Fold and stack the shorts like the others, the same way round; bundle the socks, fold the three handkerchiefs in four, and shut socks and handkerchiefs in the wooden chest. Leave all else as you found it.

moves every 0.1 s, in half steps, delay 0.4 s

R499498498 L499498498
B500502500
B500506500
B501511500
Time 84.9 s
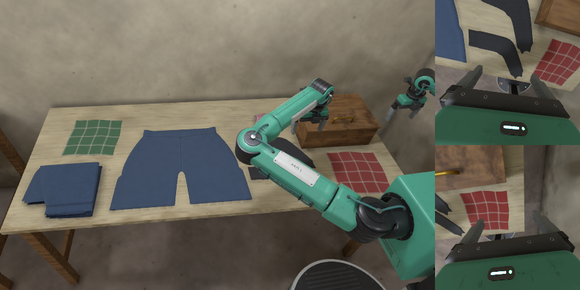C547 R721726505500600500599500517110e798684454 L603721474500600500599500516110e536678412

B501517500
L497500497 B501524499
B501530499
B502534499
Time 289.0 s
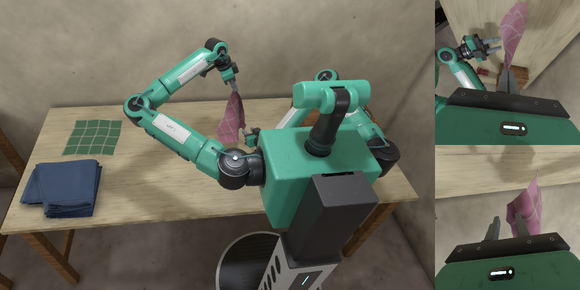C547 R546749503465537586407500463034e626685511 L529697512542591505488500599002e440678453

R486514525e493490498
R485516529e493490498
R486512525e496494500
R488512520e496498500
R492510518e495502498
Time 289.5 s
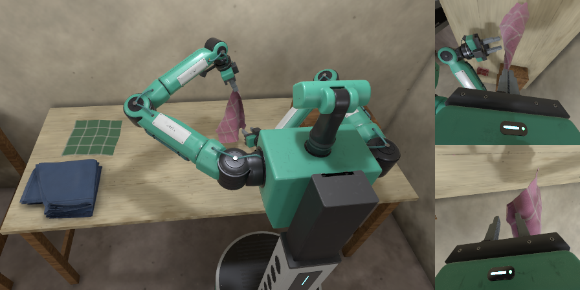C547 R545750505465537586407500463034e625684510 L529697512542591505488500599002e440678453

R494506513e497502499
R497502508e497502499
hold
R501500497
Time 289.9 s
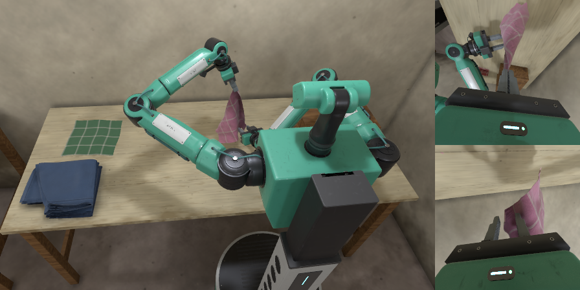C547 R542753511465537586407500463034e624683510 L529697512542591505488500599002e440678453

hold
R502498499500500500490
hold
hold
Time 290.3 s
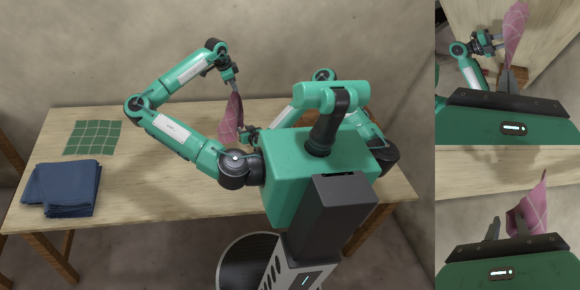C547 R541754512465537586407500463034e624683510 L529697512542591505488500599002e440678453

hold
R502498499500500500492
hold
hold
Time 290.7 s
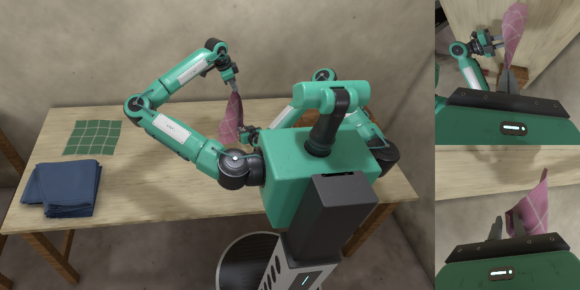C547 R541754512465538586407500463024e624683510 L529697512542591505488500599002e440678453

hold
R501498497500500500493
hold
R502500499500500500497
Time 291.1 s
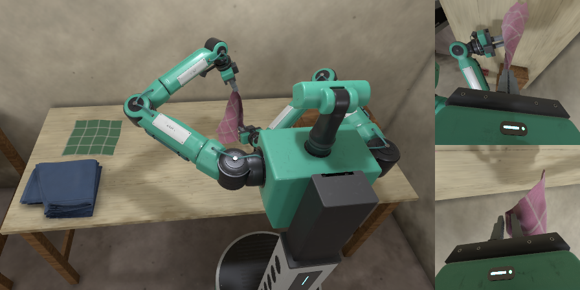C547 R541754513465538586407500463016e624683510 L529697512542591505488500599002e440678453

hold
R504498499501500502507
hold
R501498497500500500500
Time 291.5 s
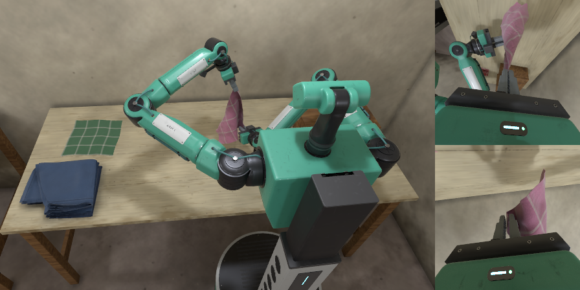C547 R541754513465538586407500463009e624683510 L529696512542591505488500599002e440678453

R501498497
R501498497500500500495
hold
hold
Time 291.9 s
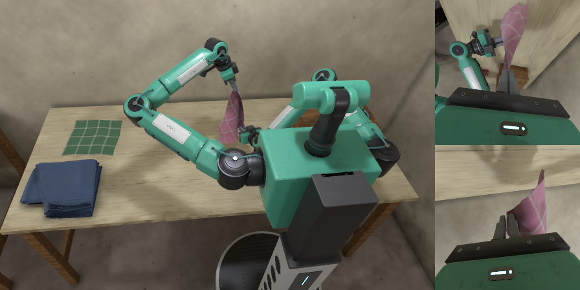C547 R541754513465537586407500463008e624683510 L529696512542591505488500599002e440678453

hold
hold
hold
hold
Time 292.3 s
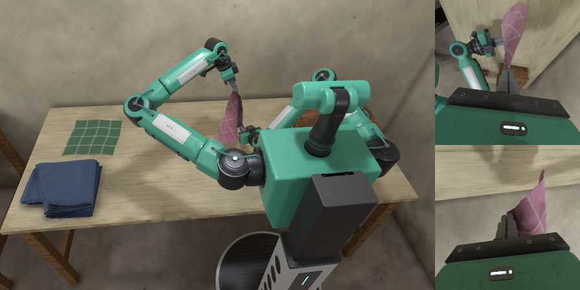C547 R541754513465538586407500463002e624683510 L529697512542591505488500599002e440678453

R506494498492496497500 L494498496501498497500
R507490497485492493500 L486498492500498496500
R509486496481492490500 L484498491500500496500
R509486495481490490500e535466502 L484498491500500496500
R509486496481490490500e535464502 L484500491500500496500
R511486496479490491500e536466499 L484502491500500496500
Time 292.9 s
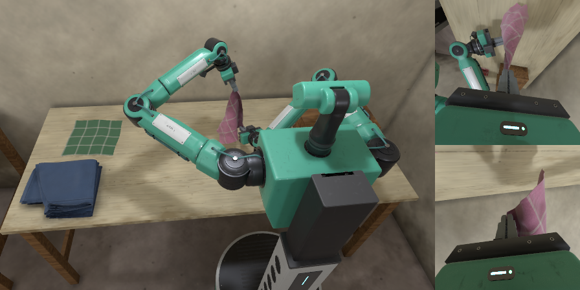C547 R541754512465540585408500462002e625682510 L528697512542590505488500599002e439678453

R511486496479492491500e536468499 L484500491500500496500
R511486496481492490500e533472498 L484502491500500496500
R509484496482490492500e531472497 L484500491500500496500
R511486496482490492500e533470496 L481502490500500496500
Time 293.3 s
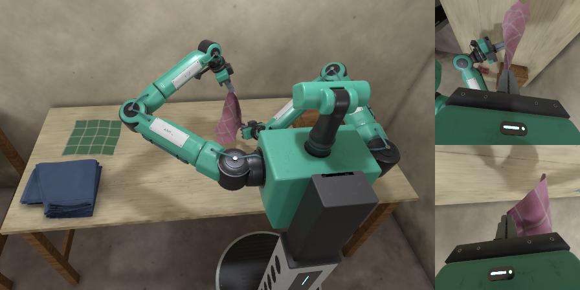C547 R543751512463556574411501454002e634673511 L524697510546588506488500599002e436681447

R511484496486486490500 L481502490500500496500
R513482495488482492500 L481504490500500496500
R513482495490478491500 L484504491500500496500
R515482494490478491500 L483504489502500495500
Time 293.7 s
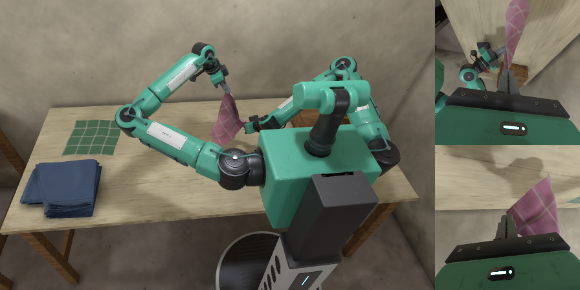C547 R544749511463567564414501449002e640668510 L520697509549587506488500599002e433682443

R515482494490478491500e530464489 L481506490502500493500
R515482494490478491500 L479508489500498494500
R515480494492478490500 L479508489500498494500
R515480494492480490500 L481508490500500496500
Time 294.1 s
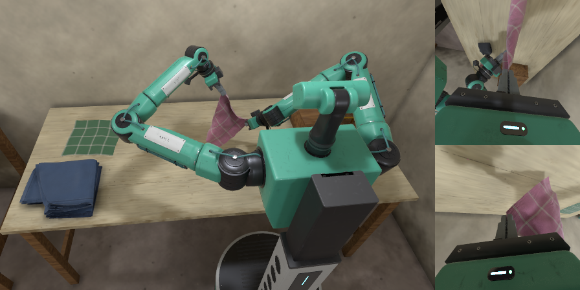C547 R547745511460576551423502437002e649660508 L515699507553585506488500599002e430685437

R512480493490480491500 L483510489500500496500
R512480493490478491500e516470485 L485510489500500494500
R510480492490478491500e510472486 L485510489502500493500
R507478491490478491500 L486510490502500495500
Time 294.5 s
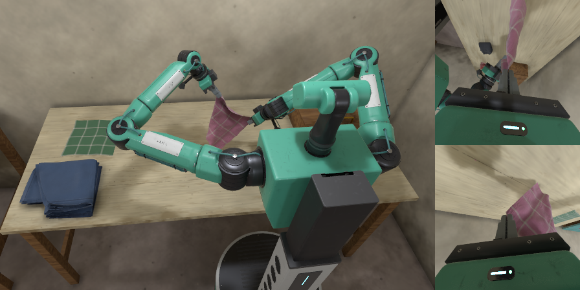C547 R549742510458581541433502426002e653654506 L511700505556582507487500599002e428686432

R505478492493476488500 L488510490500500496500
R505478492495476487500 L490512491500500496500
R505478492497476486500 L490514491500500496500
R505478492496476484500 L488514490500500496500
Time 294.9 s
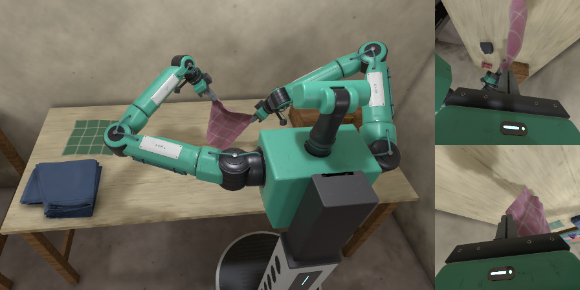C547 R552738509459587528445501416002e657647503 L507703503560580507488500599002e426688426

R505476490496476484500 L489514489500500496500
R505476490496476484500 L489516489500500496500
R505476492499474485500 L492518490500500496500
R505476492499474485500 L492518490500500496500
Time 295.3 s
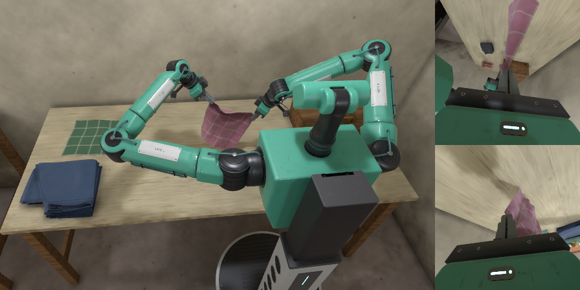C547 R552734507463591517461502408002e658645501 L504706501563577508488500599002e425690421

R505476492496476484500 L492518490500500496500
R505476492496476484500e483496500 L492520490500498496500
R505474492497476486500 L492520490500498496500
R505472492497476486500 L494520490500500496500
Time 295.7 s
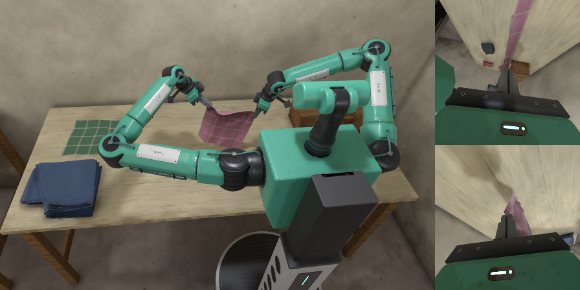C547 R553729506472596509478503402002e657645502 L501710500566575508488500599002e424691416

R505474492496476484500 L496522491
R505476492497478486500 L496520491501500497500
R504484494499486492500 L497512493
hold
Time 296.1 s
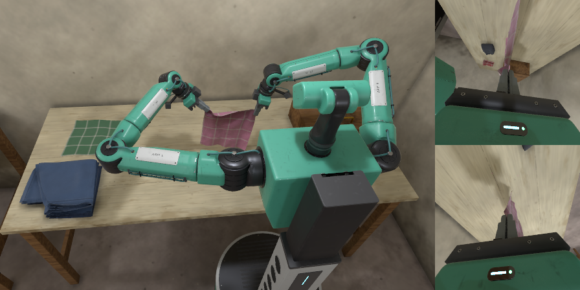C547 R554724504482598503497502400002e654644501 L499715498568572509487500599002e423692411

L504498499
hold
hold
R501498497
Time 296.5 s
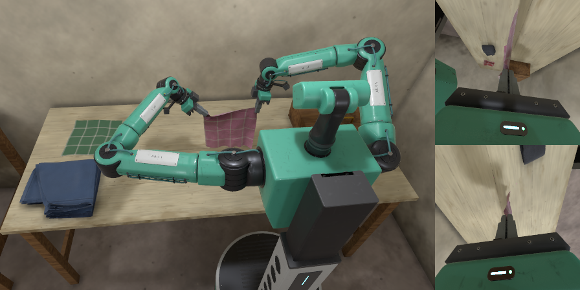C547 R554719503491600499512500401002e650643501 L497719496570571509488500599002e423692408

hold
L504498499
hold
hold
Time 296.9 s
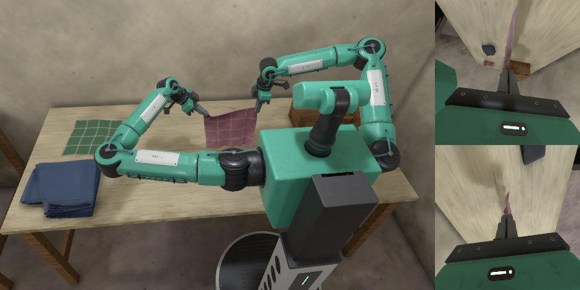C547 R554719503491600499512500401002e650643501 L498719496570571509488500599002e423692408

hold
hold
R496502474 L494500472
R489504449 L485504450
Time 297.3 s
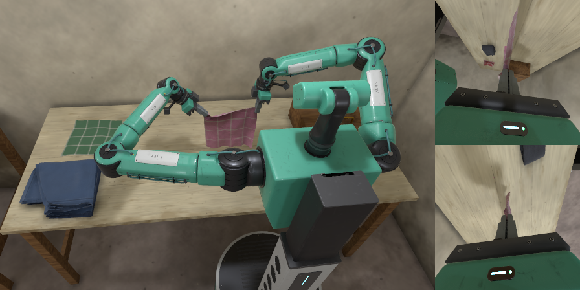C547 R554719503491600499512500401002e650643501 L498719496570571509488500599002e423692408

R485504439 L482504441
R487504443 L482504443
R489506455 L486504452
R491506460e476490492 L489504459
R493504466 L491504465
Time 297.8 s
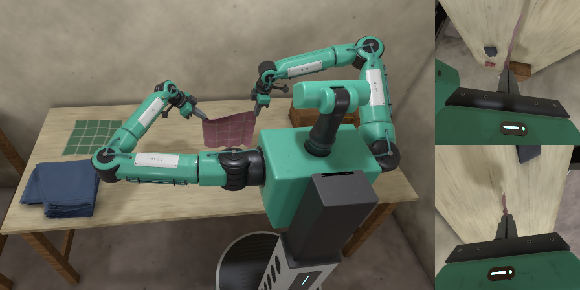C547 R552720496491600499512500401002e648642501 L496720490570571509488499599002e422691402

R495502470 L490504469
R498504477 L494504479
R499504485 L498502488
L500502494
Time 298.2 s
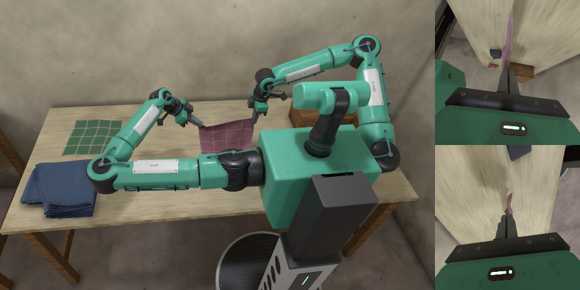C547 R549722486491600499512500401002e643639499 L492721479570571509488500599002e422689388

R502502499 L501502497
hold
R502502499 L503500501
R503502501 L503502501
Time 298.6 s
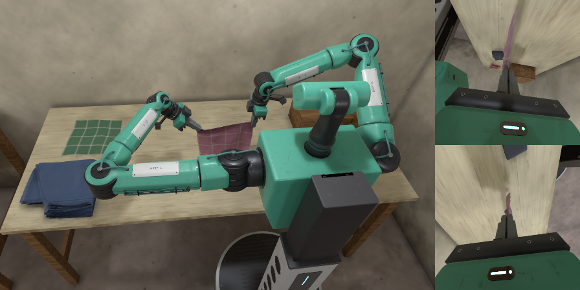C547 R548722483491600499512500401002e641639499 L491722476570571509488500599002e423688384

R503504503 L501504502
R503510507 L501510508
R501518513 L501516515
R500526522 L500524522
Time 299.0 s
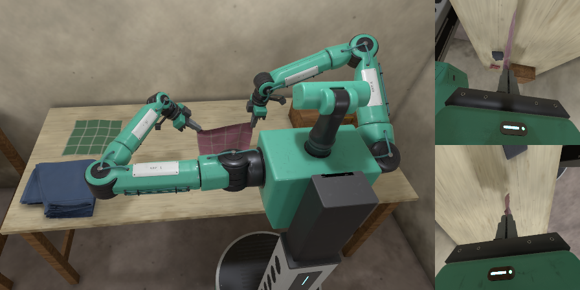C547 R548723483491600499512500401002e641640499 L491723477570571509488500599002e423688385

R498530529 L498532529
R500534532 L497534531
R500534532 L498534533
R498532533 L498532533
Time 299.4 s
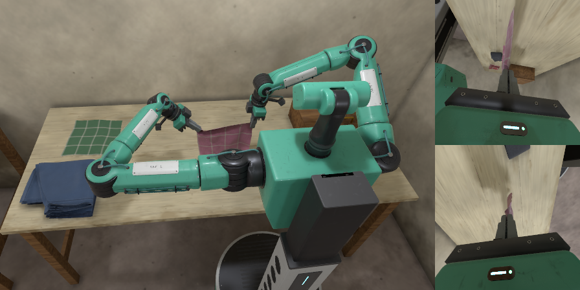C547 R548726486491600499512500401002e641641500 L491726479570571509488500599002e423688387

R498530533 L500530532
R498530535 L498528533
R499530537 L498530535e501510542
R499530537 L497530537e502506544
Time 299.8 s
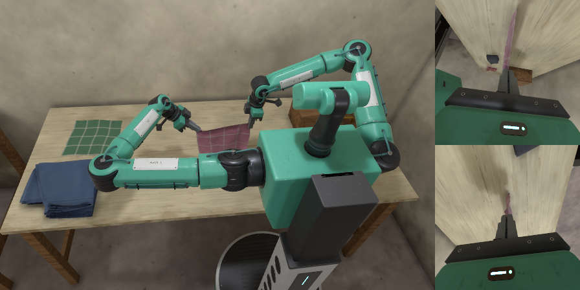C547 R547735494491600498512500401002e639648503 L489735488570571508488500599002e422692395

R499530537 L497528537e504510544
R498528535 L498528535e504516539
R498528535502500499500 L498530533
R498530535504500500500 L498530533503498501500
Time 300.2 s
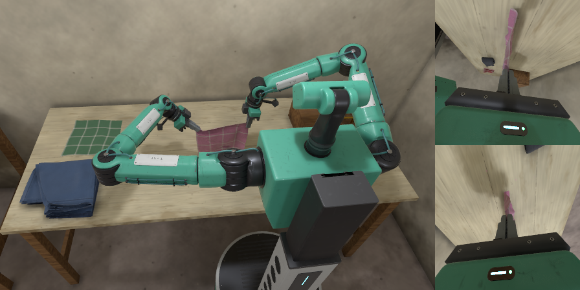C547 R546742502491600498512499401002e638654506 L488742496570571508488500599002e422694403

R500530532504500500500 L500530532504500500500
R499528530506500500500 L499528530506500500500
R499530530507500502500 L497528531507498502500
R498528529507500502500e486516503 L498530529505498502500
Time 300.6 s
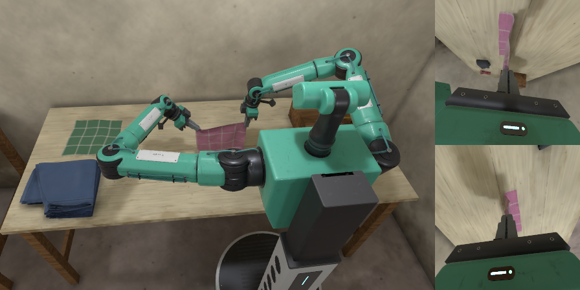C547 R545749510491600500512501401002e637659507 L487749503570571509488499599002e423697411

R498528529507500502500e488514502 L498530529505500502500
R500530528507500502500 L498530529507500502500
R499528526 L499528526
R501516515504500500500 L501516515
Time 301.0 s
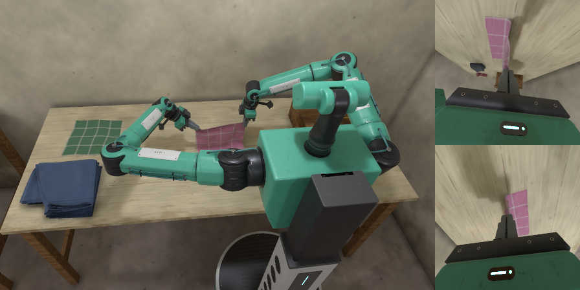C547 R544755517491600504512505401002e635663508 L487755511570570512488495599002e424700416

L501502504503500501500
hold
hold
R502498499
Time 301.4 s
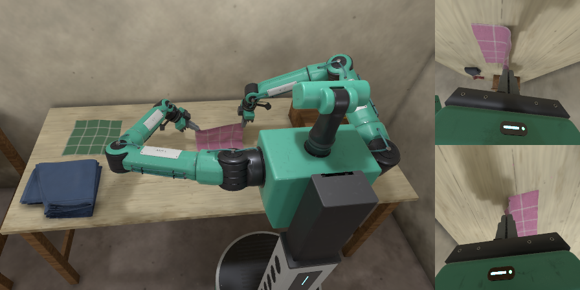C547 R544761523491599507512508401002e633666509 L486761516570570514488492599002e425703420

hold
R503498501
hold
hold
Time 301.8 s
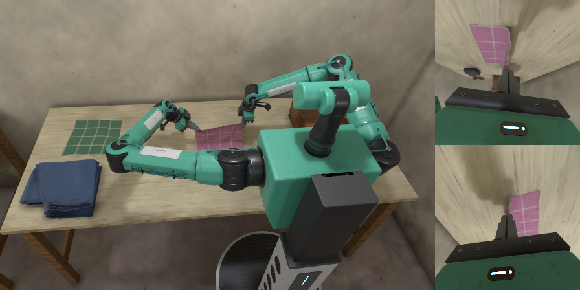C547 R544761523490599508512509401002e633666509 L486761516569570515488491599002e426703420

hold
R502506489507500502500 L502506489509498501500
R505514479516500502500 L504514481518498502500
R505516474520498503500 L503516475523500504500
R506516476520500503500 L504516477525500503500
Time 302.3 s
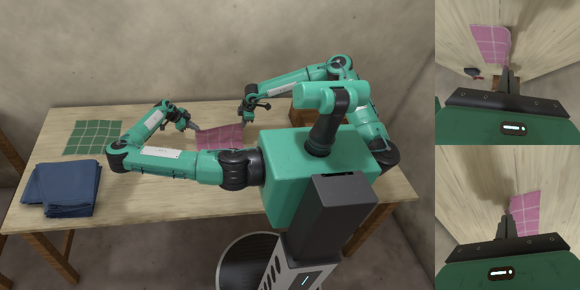C547 R544761523490599508512509401002e633666509 L486761516570570515488491599002e426703420

R508520476520500501500 L505520479525500503500
R506520476520500501500 L503522480523500504500
R507522478520500503500 L504520477522500502500
R506522476520500503500 L504520477522500502500
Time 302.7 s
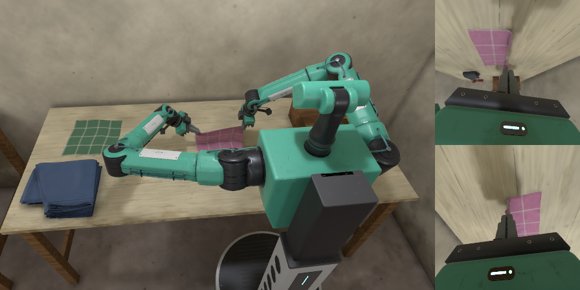C547 R544764520489598517512518402002e631663508 L486764513568569522488480597002e424702415

R506522476520500501500 L505522479523498504500
R507524478522500500500e472524500 L505524479523500504500
R507526478522500502500e484544508 L504524477522500502500
R509528477520500503500e483542506 L507526478524500501500
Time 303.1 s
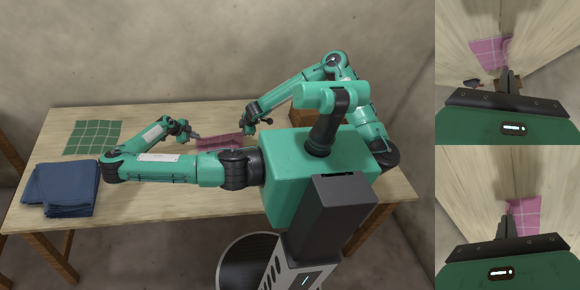C547 R545769515487594531511533406002e626660506 L487769509567566534489463592002e423702407

R509528477520500503500e483548506 L507526478525500503500
R506528476522500502500e486562509 L506528476523500504500
R506528476522500502500e478558504 L504528477523500504500
R507528478520500503500e479556502 L505528479522500502500
